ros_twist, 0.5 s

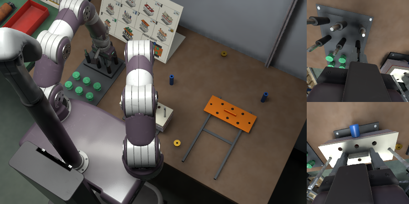R 352 -3 108, -1 1 -100, 1 -100 -1, 70. L 447 267 108, 0 0 -100, 0 -100 0, 9. Base. Camera -250 -457 1573, 38 26 -89, 52 -85 -3

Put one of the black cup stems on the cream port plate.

right_twist: {linear: {x: 0.009, y: -0.008, z: 0.042}, angular: {x: 0.00, y: -0.02, z: 0.00}}
right_gripper: {position: 0.070}
left_twist: {linear: {x: -0.002, y: -0.009, z: 0.045}, angular: {x: 0.00, y: 0.00, z: 0.00}}
left_gripper: {position: 0.000}
cmd_vel: {linear: {x: 0.000, y: 0.000}, angular: {z: 0.000}}
